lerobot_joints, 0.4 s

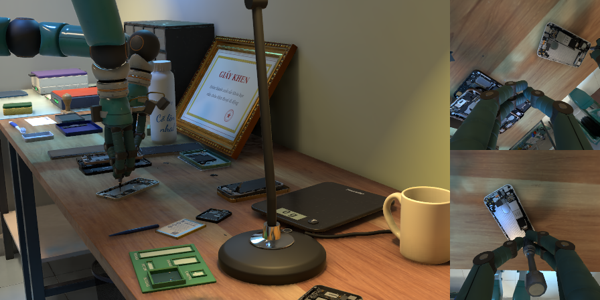R joints 143 44 -130 101 119 -47 148, 505 -97 56, 1 0 -100, 9 -100 0, 3, tips 0 -9 145, 12 9 146, -12 13 145. L joints 107 35 -73 60 -77 93 -90, 562 48 56, -29 -12 -95, -70 -65 29, 0, tips 0 6 145, 12 -4 146, -12 -3 146. Torso joints 381. Base. Camera 172 -1256 391, 43 87 -25, 90 -45 -2
{"right_j1.pos": 142.8, "right_j2.pos": 44.4, "right_j3.pos": -129.8, "right_j4.pos": 100.8, "right_j5.pos": 118.6, "right_j6.pos": -47.3, "right_j7.pos": 148.1, "right_grip.pos": 3, "right_thumb_x.pos": 0.0, "right_thumb_y.pos": -9.4, "right_thumb_z.pos": 144.8, "right_index_x.pos": 11.5, "right_index_y.pos": 8.8, "right_index_z.pos": 145.9, "right_middle_x.pos": -11.5, "right_middle_y.pos": 13.0, "right_middle_z.pos": 145.3, "left_j1.pos": 106.7, "left_j2.pos": 35.1, "left_j3.pos": -72.9, "left_j4.pos": 59.7, "left_j5.pos": -77.3, "left_j6.pos": 92.8, "left_j7.pos": -90.4, "left_grip.pos": 0, "left_thumb_x.pos": 0.0, "left_thumb_y.pos": 5.7, "left_thumb_z.pos": 145.1, "left_index_x.pos": 11.5, "left_index_y.pos": -3.9, "left_index_z.pos": 146.2, "left_middle_x.pos": -11.5, "left_middle_y.pos": -3.2, "left_middle_z.pos": 146.3, "t1.pos": 381.0, "forward.pos": 0.0, "left.pos": 0.0, "turn_left.pos": 0.0}

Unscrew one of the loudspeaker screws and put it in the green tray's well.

{"right_j1.pos": 142.4, "right_j2.pos": 44.2, "right_j3.pos": -129.9, "right_j4.pos": 100.7, "right_j5.pos": 118.4, "right_j6.pos": -46.9, "right_j7.pos": 148.2, "right_grip.pos": 0, "right_thumb_x.pos": 0.0, "right_thumb_y.pos": 4.7, "right_thumb_z.pos": 138.8, "right_index_x.pos": 11.5, "right_index_y.pos": 3.7, "right_index_z.pos": 143.7, "right_middle_x.pos": -11.5, "right_middle_y.pos": -4.1, "right_middle_z.pos": 138.3, "left_j1.pos": 106.7, "left_j2.pos": 35.1, "left_j3.pos": -72.9, "left_j4.pos": 59.7, "left_j5.pos": -77.3, "left_j6.pos": 92.8, "left_j7.pos": -90.4, "left_grip.pos": 0, "left_thumb_x.pos": 0.0, "left_thumb_y.pos": 3.9, "left_thumb_z.pos": 144.4, "left_index_x.pos": 11.5, "left_index_y.pos": -2.4, "left_index_z.pos": 145.4, "left_middle_x.pos": -11.5, "left_middle_y.pos": -1.6, "left_middle_z.pos": 145.9, "t1.pos": 381.1, "forward.pos": 0.2, "left.pos": 0.0, "turn_left.pos": 0.0}
